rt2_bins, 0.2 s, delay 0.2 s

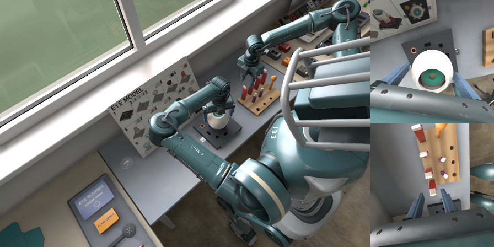R 427 -211 150, -1 1 -100, -100 -2 1, 41. L 395 7 112, 0 0 -100, -47 -88 0, 108. Base. Camera 15 417 970, 45 -27 -85, -63 -77 -9

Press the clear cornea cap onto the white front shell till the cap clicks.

0 128 128 128 128 128 128 160 131 138 147 128 128 128 5 128 128 128
